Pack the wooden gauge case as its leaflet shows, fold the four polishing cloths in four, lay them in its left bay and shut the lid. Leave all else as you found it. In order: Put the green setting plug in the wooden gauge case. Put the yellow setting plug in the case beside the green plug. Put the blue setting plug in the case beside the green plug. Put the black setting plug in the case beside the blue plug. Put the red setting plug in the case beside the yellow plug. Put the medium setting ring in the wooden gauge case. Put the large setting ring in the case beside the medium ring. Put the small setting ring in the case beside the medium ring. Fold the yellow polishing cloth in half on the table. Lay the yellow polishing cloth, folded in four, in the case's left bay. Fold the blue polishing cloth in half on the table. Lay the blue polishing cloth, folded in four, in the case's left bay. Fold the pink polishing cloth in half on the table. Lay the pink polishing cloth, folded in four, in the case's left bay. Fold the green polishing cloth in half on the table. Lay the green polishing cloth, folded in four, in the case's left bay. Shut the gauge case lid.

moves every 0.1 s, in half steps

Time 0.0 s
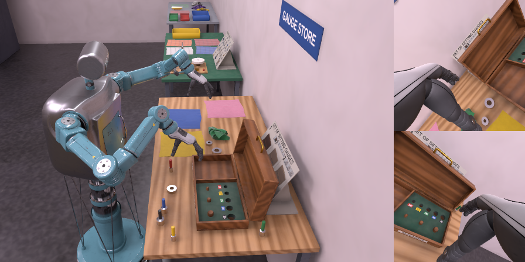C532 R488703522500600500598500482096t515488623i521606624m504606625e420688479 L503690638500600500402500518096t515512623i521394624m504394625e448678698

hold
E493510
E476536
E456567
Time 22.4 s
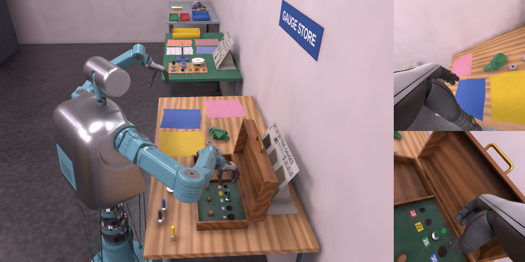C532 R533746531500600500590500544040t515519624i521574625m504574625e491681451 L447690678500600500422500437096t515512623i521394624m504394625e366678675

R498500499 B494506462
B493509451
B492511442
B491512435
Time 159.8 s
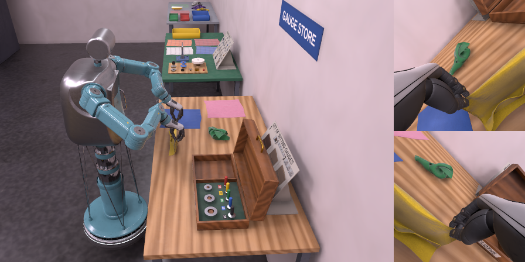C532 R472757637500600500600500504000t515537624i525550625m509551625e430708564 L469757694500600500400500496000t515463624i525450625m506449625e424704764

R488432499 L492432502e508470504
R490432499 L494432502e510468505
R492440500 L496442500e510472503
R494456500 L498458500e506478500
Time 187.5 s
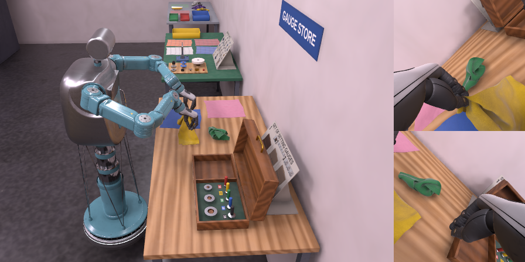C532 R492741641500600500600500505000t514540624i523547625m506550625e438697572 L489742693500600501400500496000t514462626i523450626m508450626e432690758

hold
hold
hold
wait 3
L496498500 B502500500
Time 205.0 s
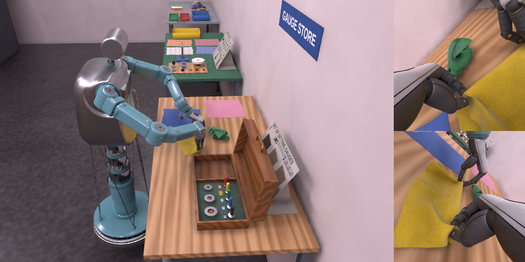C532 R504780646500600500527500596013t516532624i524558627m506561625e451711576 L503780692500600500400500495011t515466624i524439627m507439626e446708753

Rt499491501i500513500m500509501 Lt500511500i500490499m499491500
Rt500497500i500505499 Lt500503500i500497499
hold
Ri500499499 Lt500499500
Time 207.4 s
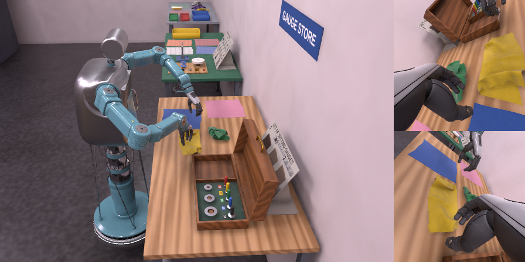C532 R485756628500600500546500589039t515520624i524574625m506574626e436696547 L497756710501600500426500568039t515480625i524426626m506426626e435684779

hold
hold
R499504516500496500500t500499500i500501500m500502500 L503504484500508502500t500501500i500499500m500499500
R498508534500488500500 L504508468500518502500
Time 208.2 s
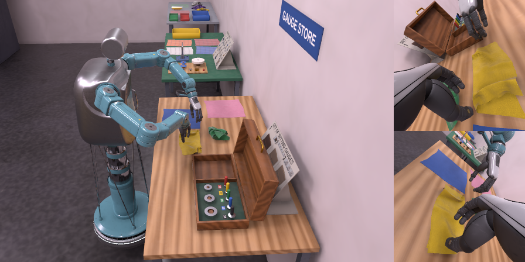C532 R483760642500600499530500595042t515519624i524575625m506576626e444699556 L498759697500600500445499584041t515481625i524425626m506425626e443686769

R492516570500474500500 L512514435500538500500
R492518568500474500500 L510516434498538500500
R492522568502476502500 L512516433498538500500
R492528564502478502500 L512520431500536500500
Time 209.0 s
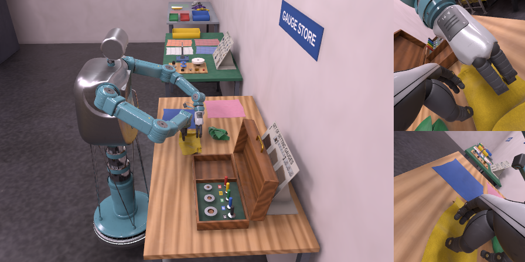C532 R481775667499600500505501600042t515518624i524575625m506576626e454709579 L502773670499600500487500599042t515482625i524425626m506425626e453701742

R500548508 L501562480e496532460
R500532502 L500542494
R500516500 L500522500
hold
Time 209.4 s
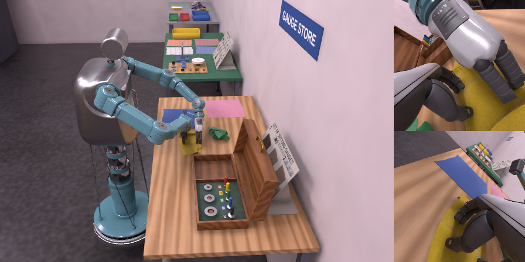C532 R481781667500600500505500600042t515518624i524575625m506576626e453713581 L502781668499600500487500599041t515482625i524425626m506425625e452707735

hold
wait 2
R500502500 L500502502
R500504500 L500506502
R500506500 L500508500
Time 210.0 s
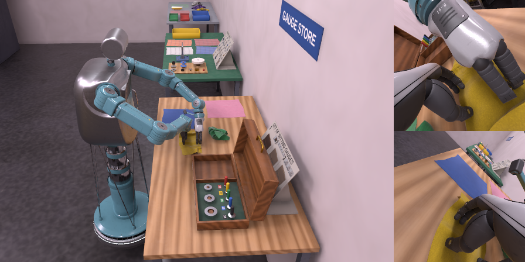C532 R481781667500600500506500600042t515518624i524575625m506576626e453713581 L502781668499600500487500599041t515481625i524425626m506425625e452707736

R500506500 L500508498
R500508500 L500508500
hold
R500508498 L500510500i499499500
Rt500503500i500498500m500498500 Lt500497500i499503500m500502500
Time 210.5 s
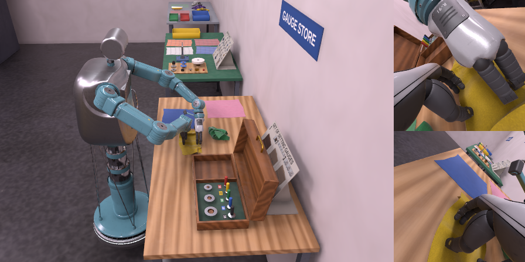C532 R481782667500600500506500600042t515518624i524575625m506575625e453713581 L502782668499600499487500599041t515482625i524426626m506425625e452708735

Rt500505500i500495500m500495500 Lt500494500i500506500m500505500
L500508502
Rt500505500i500495500m500495500 Lt500494500i500506500m500505500
Rt500505500i500495500m500495500 Lt500495500i500506500m500505500
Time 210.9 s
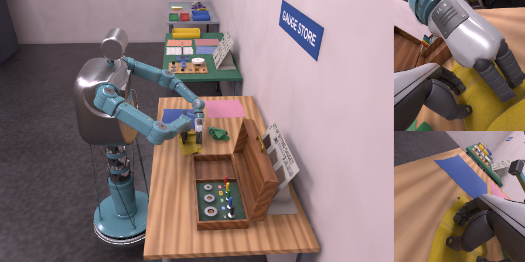C532 R481781667500600500506500600035t515521625i524570625m506571625e453713581 L502782668499600499487500599032t515478625i524430626m506430625e452708735

Rt500505500i500495500m500495500 Lt500495500i500506500m500505500
Rt500505500i500495500m500495500 L500510502t500495500i500506500m500505500
Rt500506500i500495500m500495500 Lt500494500i500507500m500505500
Rt500506500i500495500m500495500 Lt500494500i500507500m500505500
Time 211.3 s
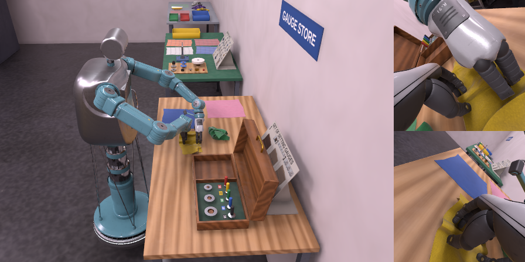C532 R481781667500600500506500600024t515525625i524564625m506564625e453713581 L502782668499600499487501599020t515472625i524437626m506437625e452708735

Rt500506500i500495500m500495500 Lt500494500i499507500m500505500
Rt500507500i500495500m500495500 L500508504t500494499i499508499m500505500
Rt500507500i500495500m500495500 Lt500494499i499508499m500505500
Rt500507499i500495500m500495500 L500510504t500494499i500508499m500505500
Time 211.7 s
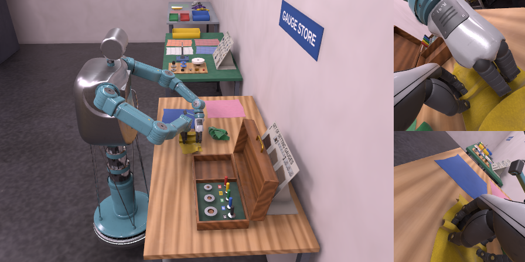C532 R481781667500600500506500600014t515530625i524559626m506559626e453713581 L502782668499600499487501599009t515468625i524444626m506442626e452708735

Rt500508499i500494500m500495500 Lt500495500i500507500m500505500
Rt500508499i500494500m500494500 Lt500499500i500501500m500506500
Ri500494500m500494500 Li499500499m500506499
Rt501502499i499493499m500494499 Lm500506499
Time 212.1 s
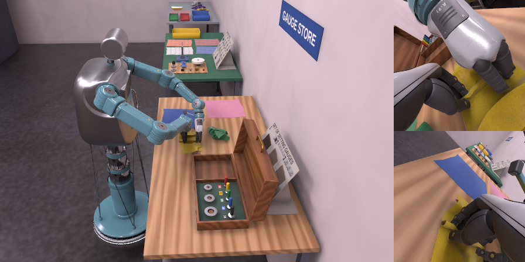C532 R481781667500600500506500600006t514533625i525554626m506554627e453713581 L502782668499600499487500599005t516467625i524446626m506448626e452708735

Ri499493498m500498499 L500508504m500506499
Rt501511497i498494498m500495497 Lt500495499i500503499m500501499
Rt502520494i498492496m499492495 Lt500487496i499507498m499504497
Rt503526491i497490495m499488494 L500508502t501480493i498510496m499507495
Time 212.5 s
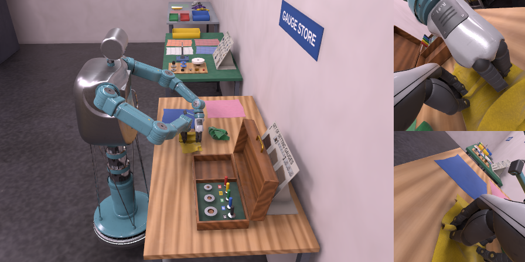C532 R481781667500600500506500600002t514535624i524550625m506552625e453713581 L502782668499600500487500599002t516465624i524447625m507450625e452708735

Rm499490495 Lt501478492i497510496m499509495
Ri497491496 L500508502
hold
Li498510496
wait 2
R498496500500498500500 L500496500
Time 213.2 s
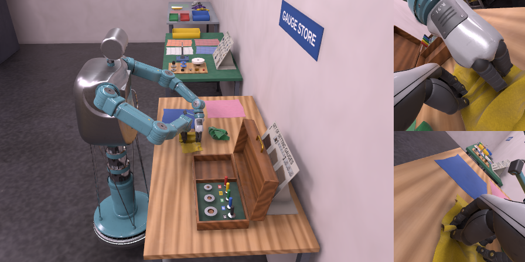C532 R481781667500600500506500600000t514536624i524550625m506552625e453713581 L502782668499600500487500599000t516463624i524449625m507450625e452708735

R498482500 L500482500500502498500m498509495
R500468500 L502466502
R498456500 L500456502
R498444500500498502500 L500444500
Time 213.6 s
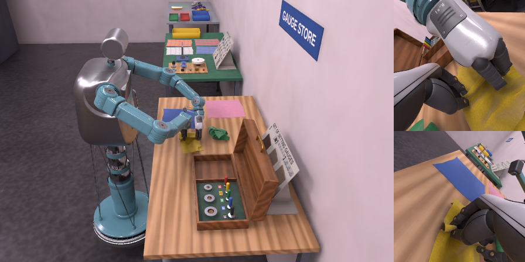C532 R481775667500600500505500600000t514537624i524550625m506552625e453710580 L502776668500600500488500599000t516463624i524449625m506450625e453704738

R498436500 L500436500
R500436500 L502434500e509456519
R500440500 L502438500
R498442500 L502442500502500500500
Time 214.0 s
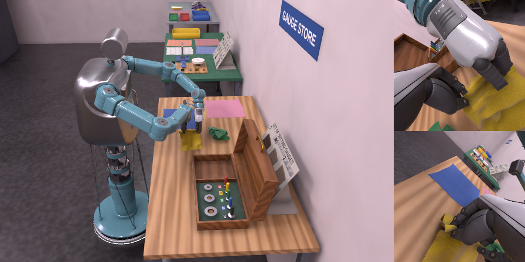C532 R481762667500600500504500600000t514537624i524550625m506552625e455704578 L502762668500600500488500599000t516463624i524449625m506450625e455696742

R498442500 L500442500
R498444500e506468492 L500442500500500500500
R500444500e506466492 L502442502
R500444500e506468494 L502442500
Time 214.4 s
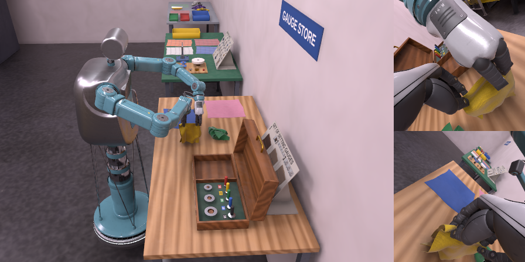C532 R481750667500600500504500600000t514537624i524550625m506552625e457698576 L502750668500600500487500599000t516463624i524449625m506450625e455689744

R500444500 L502442500
R498442500 L502442500
R498446500 L502444500
R498458500 L502458500
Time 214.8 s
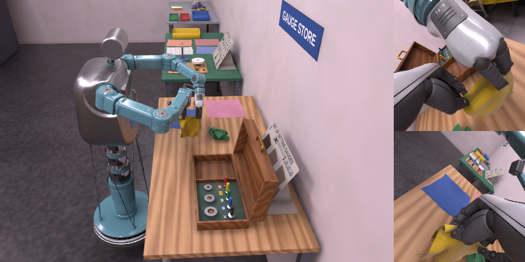C532 R481738667500600500504500600000t514537624i524550625m506552625e458692576 L502738668500600500488500599000t516463624i524449625m506450625e456683745

R498474500 L502474500
R500486500 L502486500
hold
hold
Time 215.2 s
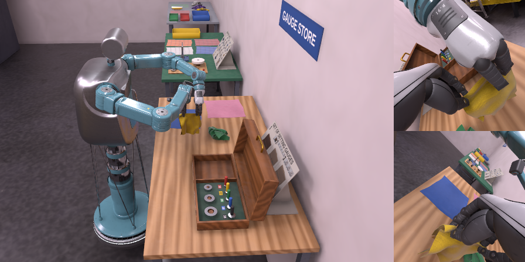C532 R481735667499600500504500600000t514537624i524550625m506552625e458691576 L502734668500600500488500599000t516463624i524449625m506450625e456681746

L502502502
hold
hold
hold
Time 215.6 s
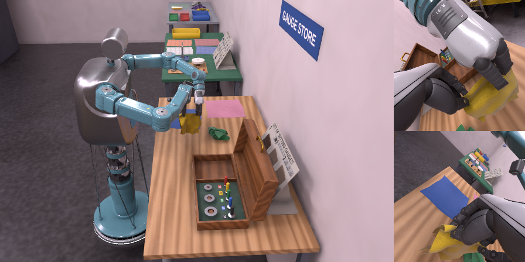C532 R481735667499600500504500600000t514537624i524550625m506552625e458691576 L502734668500600500488500599000t516463624i524449625m506450625e456681746

hold
hold
hold
hold
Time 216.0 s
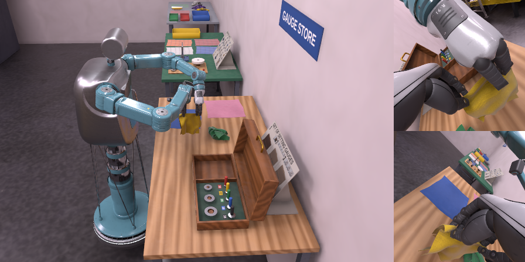C532 R481735667499600500504500600000t514537624i524550625m506552625e458691576 L502734668500600500488500599000t516463624i524449625m506450625e456681746

B500498500
B502491498
B504481495
B506470493
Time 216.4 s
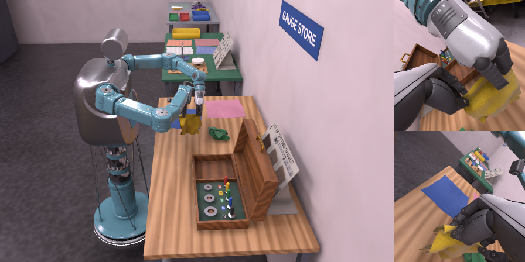C532 R481734663500600499504501600000t514537624i524550625m506552625e459691571 L503734664500600500488500599000t516463624i524449625m506450625e457681741

B508460491
B510452489
B511445487
B512440486
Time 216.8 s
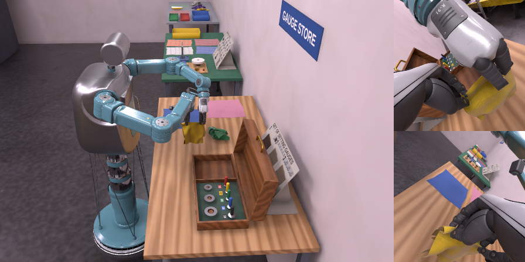C532 R487735639499600500508500600000t514537624i524550625m506552625e461691548 L508734639500600500491500600000t516463624i524449625m506450625e465681718

B512437486
B513436486
B513437485
B512439486
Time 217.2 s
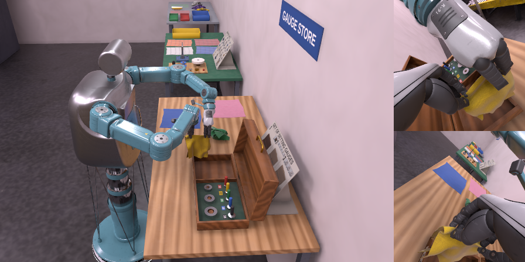C532 R492735606499600500512500599000t514537624i524550625m506552625e462691517 L514734605500600500496500600000t516463624i524449625m506450625e474681686

B511443487
B510449488
B509457490
B507465492
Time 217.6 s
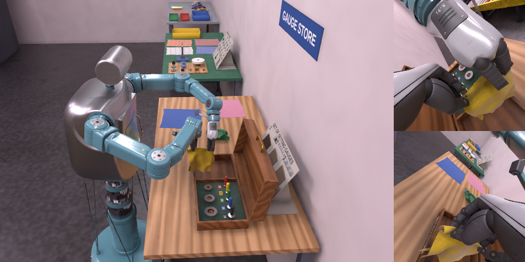C532 R496735578499600500516500599000t514537624i524550625m506552625e462691491 L517735577500600501500499600000t516463624i524449625m506450625e480681660

B505475494
B503485496
hold
hold
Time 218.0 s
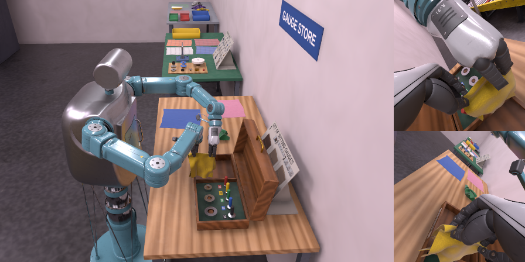C532 R496735569499600500517500599000t514537624i524550625m506552625e462691482 L518735567500600501501499600000t516463624i524449625m506450625e482681651

R500500504 L500500504 B500500500
R500500500 L500500500
hold
R508500501500498500500 L510500503500498500500
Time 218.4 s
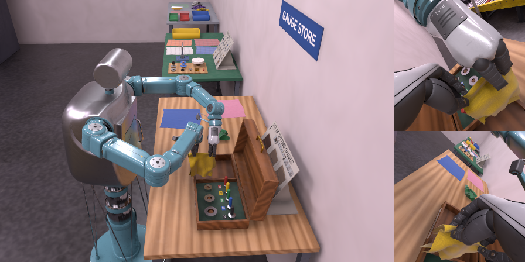C532 R496735569499600500517500599000t514537624i524550625m506552625e462691482 L518734567500600500501500600000t516463624i524449625m506450625e482681651

R519500507500496500500 L521500510500496500500
R533502510500492500500 L533502514500492500500
R545502509500490500500 L543502517500490500500
R549502510500490500500 L548502518500488500500
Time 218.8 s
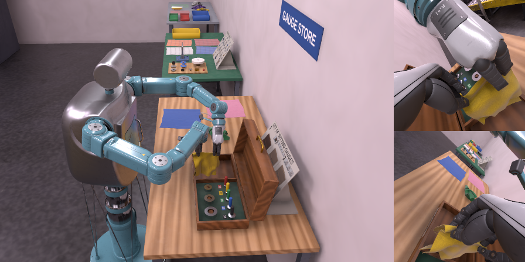C532 R503735571499600500512500599000t514537624i524550625m506552625e465691487 L524735570500600500496500600000t516463624i524449625m506450625e482682650

R549502512500490498500 L548502518498488500500
R543510511500490498500 L541510517498490500500
R535518507500492498500 L533518514500492500500
R522530502 L521532506
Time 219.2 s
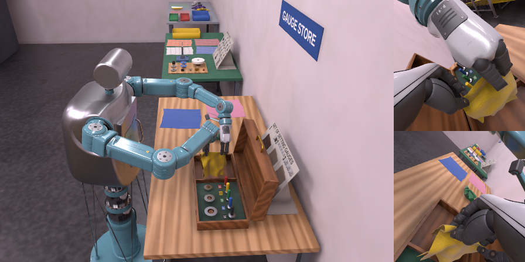C532 R512737573500600500505500600000t514537624i524550625m506552625e468692495 L533737574499600500488500599000t516463624i524449625m506450625e482684647

R510540499500498500500 L510540499500498498500t502480492
R504538498 L504536498
R502526498 L502526500
R500512500 L500514500
